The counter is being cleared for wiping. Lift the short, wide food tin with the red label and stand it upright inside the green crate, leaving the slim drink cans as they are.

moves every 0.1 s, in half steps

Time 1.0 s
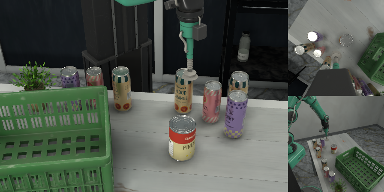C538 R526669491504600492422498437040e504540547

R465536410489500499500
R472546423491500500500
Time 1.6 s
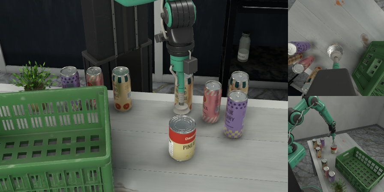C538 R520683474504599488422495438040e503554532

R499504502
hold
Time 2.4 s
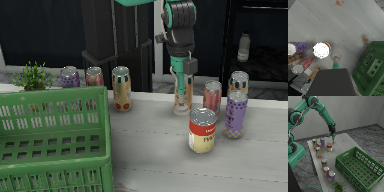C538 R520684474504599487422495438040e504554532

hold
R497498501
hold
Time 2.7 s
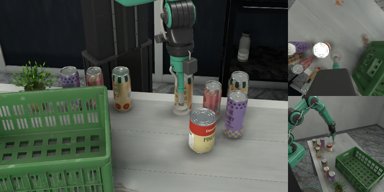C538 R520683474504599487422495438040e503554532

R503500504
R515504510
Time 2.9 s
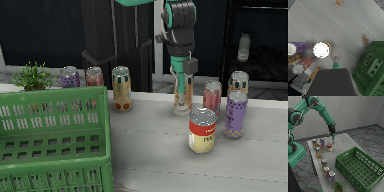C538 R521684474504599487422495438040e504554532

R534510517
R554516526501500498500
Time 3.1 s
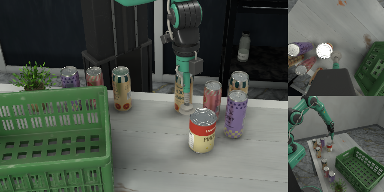C538 R526685477504599487422495438040e506554533

R565518531502500496500
R552514525
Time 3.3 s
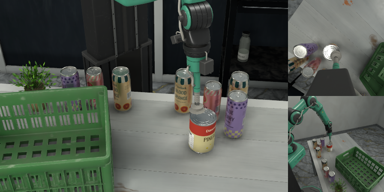C538 R533687480505599488422496438040e510556533

R532512517
R512524506
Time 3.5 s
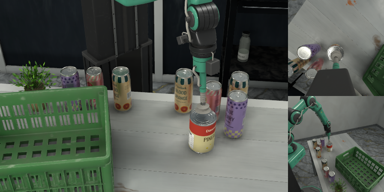C538 R536689481505599488422496438040e512556533

R501536498
R498534495
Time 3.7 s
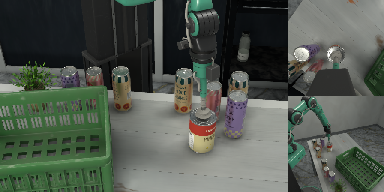C538 R536694481505599488422496438040e513560532

R499522497
R498514499
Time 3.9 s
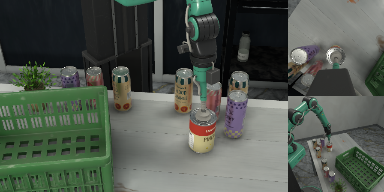C538 R536696480505599488422496438040e514562530

R497512501
hold
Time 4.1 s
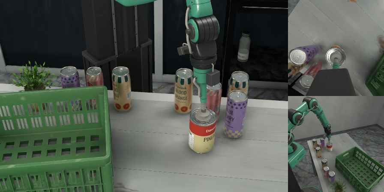C538 R536697480505599488422496438040e514563530

hold
R496500503500500500460
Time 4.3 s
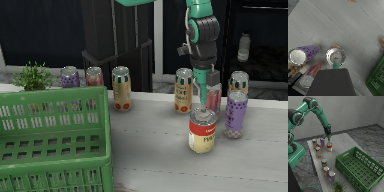C538 R536697480505599488422496438040e514563530

hold
hold
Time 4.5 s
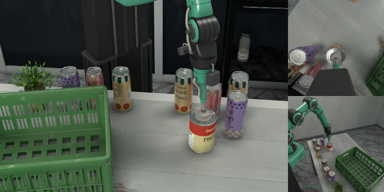C538 R536697480505599488422496438000e514563530

hold
hold
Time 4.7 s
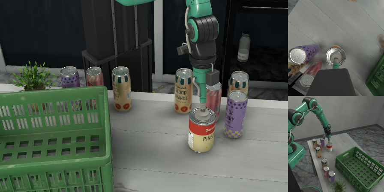C538 R536697481505599488422496438000e514563530

hold
hold
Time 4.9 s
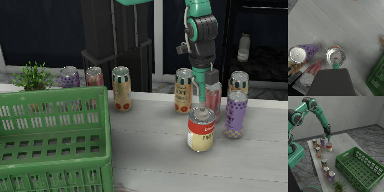C538 R536697482505599488422496438000e514563530

hold
hold
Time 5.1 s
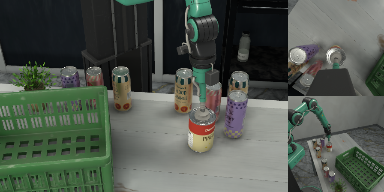C538 R536697481505599488422496438000e514563530

hold
R502492496
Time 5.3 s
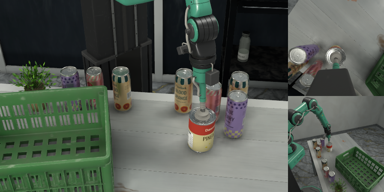C538 R536696481505599488422496438000e514563530

R500478496
R500454496
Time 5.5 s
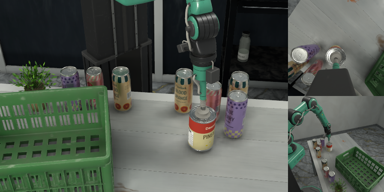C538 R536694481505599488422497438000e514562530

R499434497
R497412496
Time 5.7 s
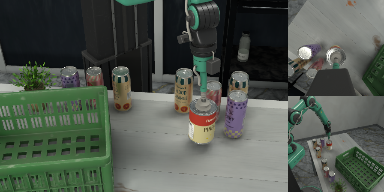C538 R536685481505599488422497438000e513557533

R493400496500502500500
R484394492499504502500
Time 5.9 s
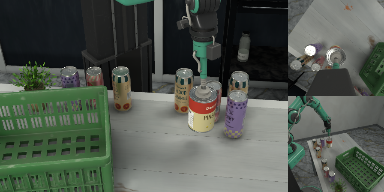C538 R535677481505599488422497438000e510550538

R470398489501506503500
R453406487500510500500
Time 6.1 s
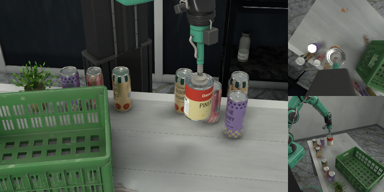C538 R531663480503599489420496441000e507545542

R440416485500514500500
R426428482500518500500
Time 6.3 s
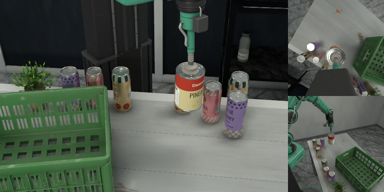C538 R524654478503599489416496446000e503540546

R417440477500522500500
R408454477499524502500
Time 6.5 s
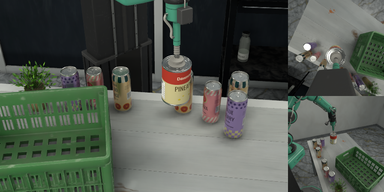C538 R514648476502599489412497453000e498538548

R403462475497524501500
R400472475497524501500
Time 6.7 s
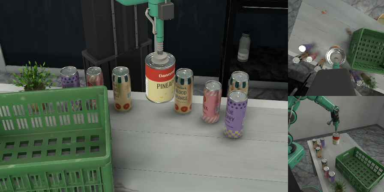C538 R503644474501599488408496462000e494536549

R397480476499524502500
R397488476500524500500
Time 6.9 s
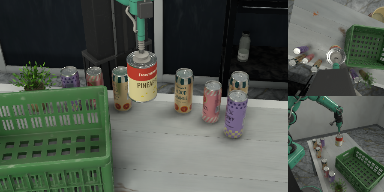C538 R492643472500599489405496470000e490536549

R397494474498524499500
R396498475497524501500
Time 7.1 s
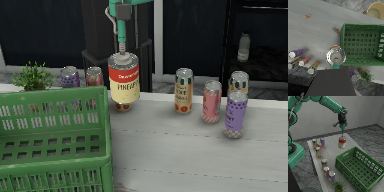C538 R480642469499599488402497479000e486537547

R397502476499524502500
R397512476499524502500
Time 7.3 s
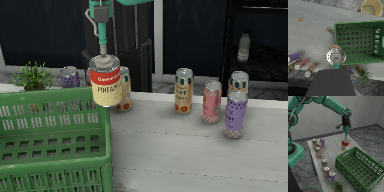C538 R469643467498599489401497488000e481539545

R401524474499522502500
R406538476499520502500
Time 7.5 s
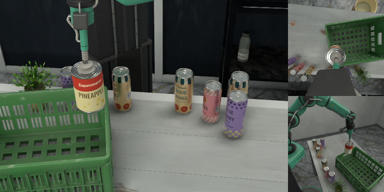C538 R458647464497599490400497497000e477543542

R414552478499516502500
R433572481497512501500
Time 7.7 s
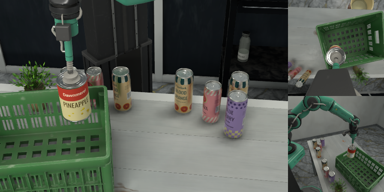C538 R449653462496599490400497502000e472547538

R453588487497508501500
R477598493499504502500
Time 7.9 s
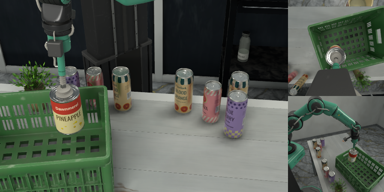C538 R445661462496599489400497505000e468553534

R492600494499502502500
R500594496
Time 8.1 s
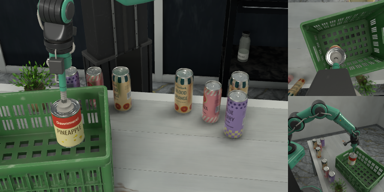C538 R444675462496599490400496506000e467559530

R500582496
R502566496
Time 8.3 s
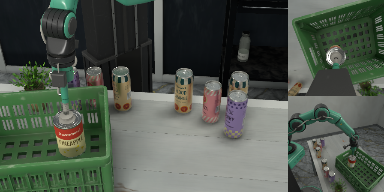C538 R444684462496599490400496506000e466564527

R501552498
R500532496
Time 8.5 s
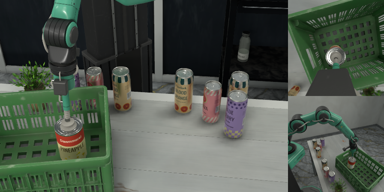C538 R444689462495599489400496506000e465567525

R501520498
R500506496
